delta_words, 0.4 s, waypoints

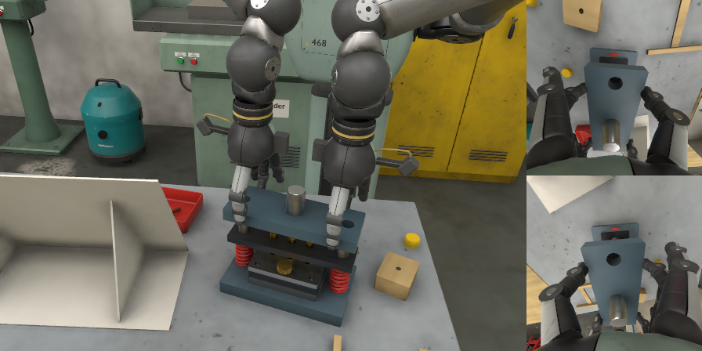R -11 438 624, -1 100 1, 34 0 94, 76, tips 0 -47 145, 23 78 145, 0 47 147, -23 84 143. L 130 440 574, -1 100 0, -35 0 -94, 76, tips 0 48 145, 23 -84 143, 0 -46 147, -23 -78 145. Base. Camera 610, 1 53 85, 100 -2 0

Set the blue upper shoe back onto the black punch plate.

R left 1 up 1 away 4 tipright 1 close 15t500548485i500500500m500432466r500505497 L up 1 away 5 tipright 1 close 15t500450485i500496497m500567467r500500500 B500500500
